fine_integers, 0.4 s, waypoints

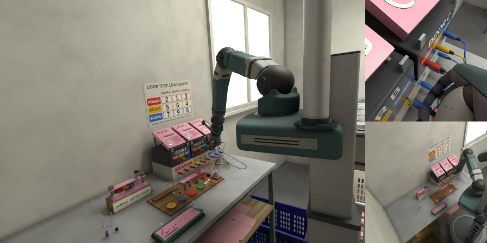R 524 -323 105, 47 35 -81, -9 -89 -44, 0, tips 18 36 106, 18 57 107, 6 45 63. Camera -76 733 527, 58 -79 -18, -81 -57 -10
52369,-32256,10545,-26329,2694,-6368,0,1842,3631,10580,1849,5714,10741,644,4528,6262

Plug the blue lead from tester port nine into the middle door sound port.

52583,-32240,10578,-26166,2891,-5777,0,1935,4455,10175,2037,4819,10155,645,4536,6201
